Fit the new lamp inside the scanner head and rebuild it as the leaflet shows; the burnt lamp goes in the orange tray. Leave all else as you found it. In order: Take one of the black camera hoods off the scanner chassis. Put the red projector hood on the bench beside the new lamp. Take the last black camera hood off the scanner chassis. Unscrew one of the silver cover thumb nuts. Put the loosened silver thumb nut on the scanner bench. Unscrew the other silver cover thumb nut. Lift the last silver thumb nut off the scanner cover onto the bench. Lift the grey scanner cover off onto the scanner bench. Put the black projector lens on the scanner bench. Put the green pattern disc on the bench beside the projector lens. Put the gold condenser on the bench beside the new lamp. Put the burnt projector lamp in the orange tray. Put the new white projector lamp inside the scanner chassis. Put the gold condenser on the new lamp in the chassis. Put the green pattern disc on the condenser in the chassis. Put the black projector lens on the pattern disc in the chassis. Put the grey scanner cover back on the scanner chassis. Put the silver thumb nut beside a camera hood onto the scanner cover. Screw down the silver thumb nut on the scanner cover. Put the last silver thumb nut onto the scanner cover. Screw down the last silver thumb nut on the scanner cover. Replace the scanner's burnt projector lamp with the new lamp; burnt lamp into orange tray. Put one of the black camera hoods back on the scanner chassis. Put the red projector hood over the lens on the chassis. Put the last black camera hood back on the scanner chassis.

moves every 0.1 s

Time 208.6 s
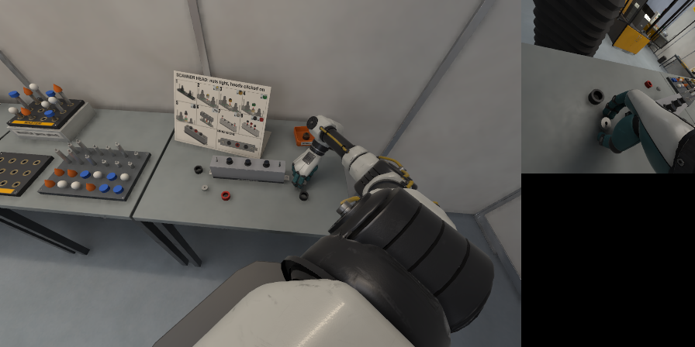C553 R538678371500600500423500436034t514522624i524571625m506571625r490540566l479539560e565603316 E459553

Rt501505500i500495500m500496500
R499499499
Ri500495500m500495500
Rt500503500i500495500m500495500
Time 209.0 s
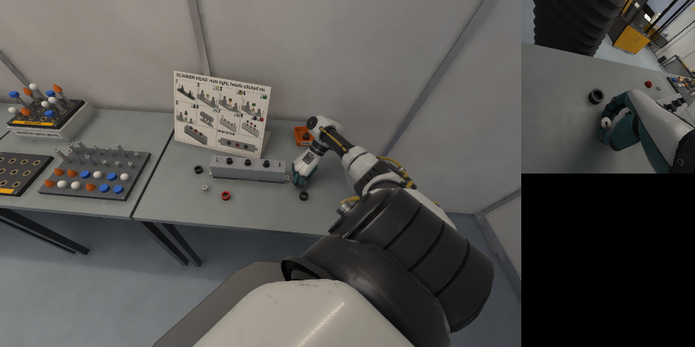C553 R538679371500600500423500436024t515527624i524566625m506566625r490540566l479539560e565604316 E459553

Rt500503500i500495500m500496500
Rt500503500i500495500m500495500
Rt500499500i500499500m500495500
Rt500501500i499499500m501500500
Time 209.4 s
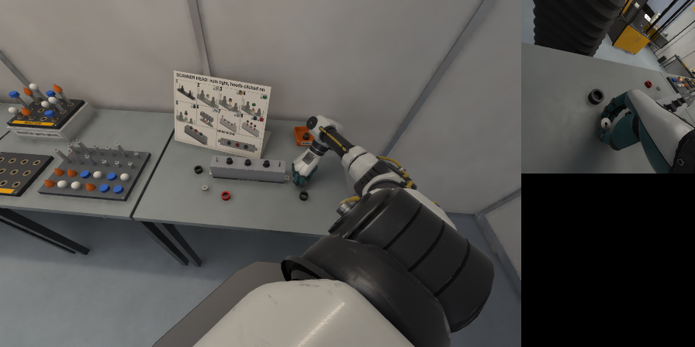C553 R538678371500600500423500436020t515527624i524563626m506561626r490540566l479539560e565604316 E459553

Rt500507499i499497499m500499499r500500499l500500499
Rt501513497i499494498m500497498r500500497l500500497
R498491499t501511497l501500497
R496478500500499500500t501511497i499493498m500495498r500500497
R489466502500497500500r500500497l501501498
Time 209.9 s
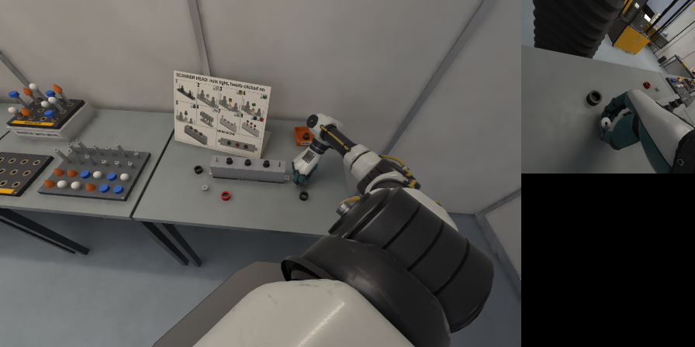C553 R538675371500600500423500436018t515529624i524562625m506562625r490540563l479539557e567602316 E459553

R480460505500496500500l500500498
R472459508500495500500r500500497l500500498
R466461510500495500500t501511497m499495498l500500498
R464466510500495500500r500501497l500501498
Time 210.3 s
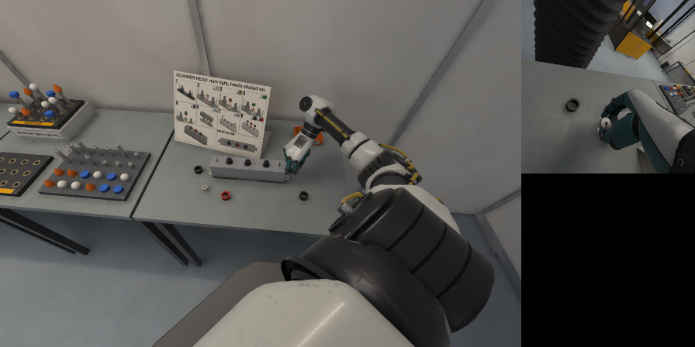C553 R527659375500600500428500431018t515529624i524562625m506562625r490540559l479540554e565599320 E459553

R463470510500495500500t501512497i499493498m500494498l500501498
R469478509l500501498
R479490506500498500500r500501499
R489498502t501513497l500501499
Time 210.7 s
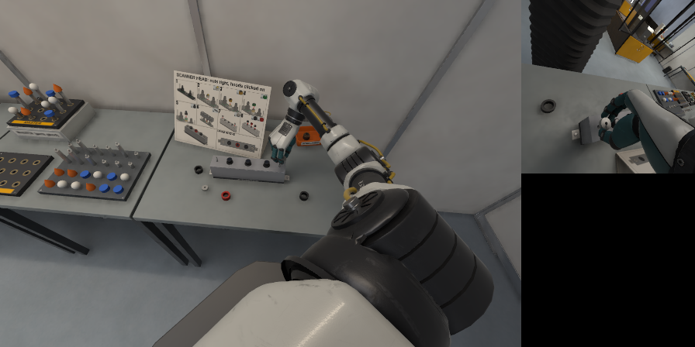C553 R515651379500600500431500427017t515529624i524562625m507562625r490541557l478541552e554602324 E459553

R496501500r499501499
R499500499t501513496i499492498r499501499
R500499498t501514496
Rr500501499
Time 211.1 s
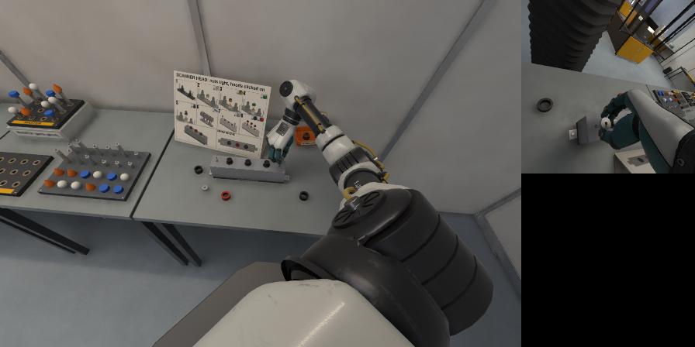C553 R514651379500600500432500427017t515530624i525562626m507562625r490542556l478542551e552602324 E459553

Rm499493497
hold
hold
R500501499
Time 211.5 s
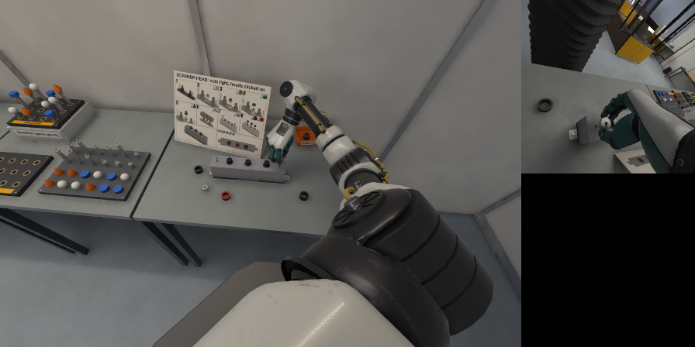C553 R514651379500600500432500427017t515530624i525562626m506562625r490543556l478542551e552602324 E459553

R499504499
R499506498
R500507498
R500508498
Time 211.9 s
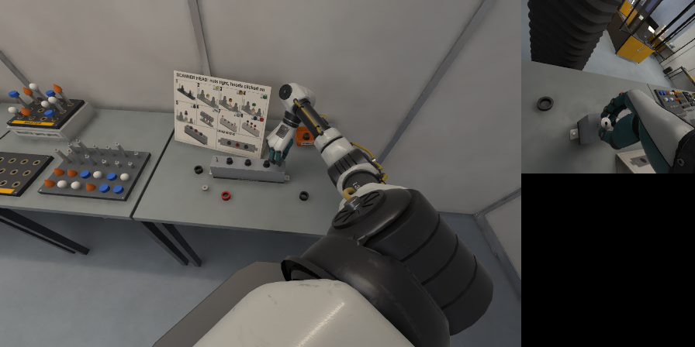C553 R514654379500600500432500427017t515530624i525562626m506562625r490543556l478542551e551603324 E459553

R499508499
R500508499
R500507499
hold
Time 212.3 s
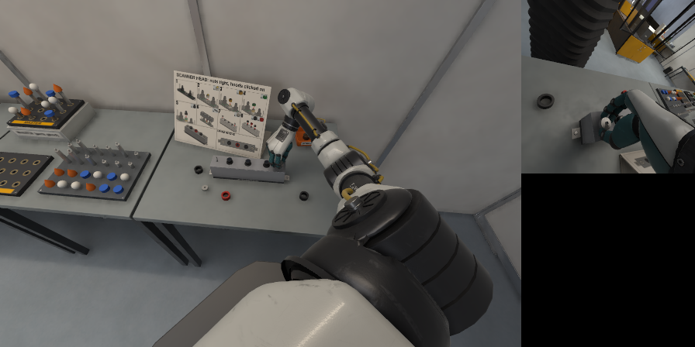C553 R514659379500600500432500427017t515530624i525562626m506562625r490543556l478542551e549605324 E459553

R500500498
hold
hold
R500499499500508499500t502516495i498491497
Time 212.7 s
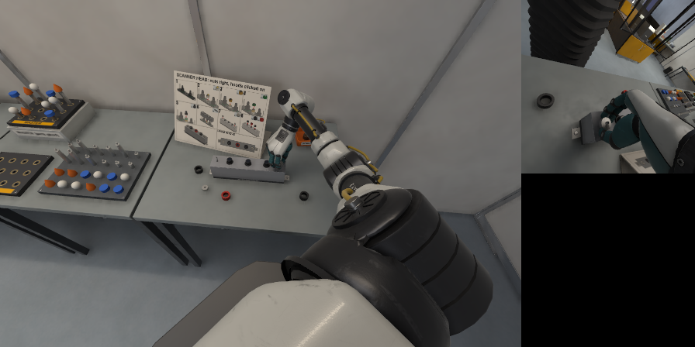C553 R514659379500600500431500428017t515530624i525561626m506562625r490543556l478542551e549605324 E459553

R500499498500517499500m500493497
R500499498501532500500t503517495
R500500499501545500500
R501499499501550501500
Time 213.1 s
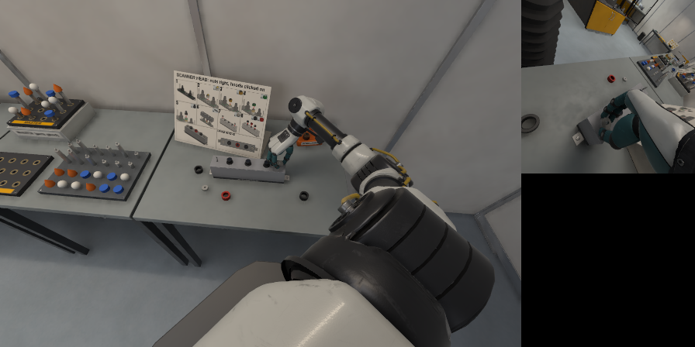C553 R514659379501600500405501470016t515530624i525561626m506562625r490543556l478542551e564602318 E459553

R500499499501549501500
R499500499500544501500
R499500499500538501500
R499499499501534501500
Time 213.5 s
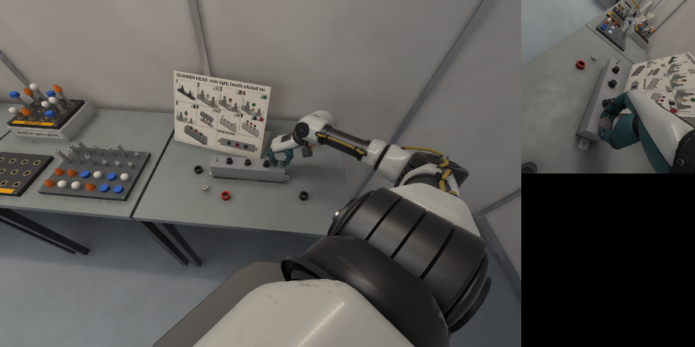C553 R514659380501600500404501530016t516530624i525562626m506562625r490543556l478542551e581592312 E459553

R498500498501533500500
R498500498500532500500
R498499499500533501500
R498499499501536501500
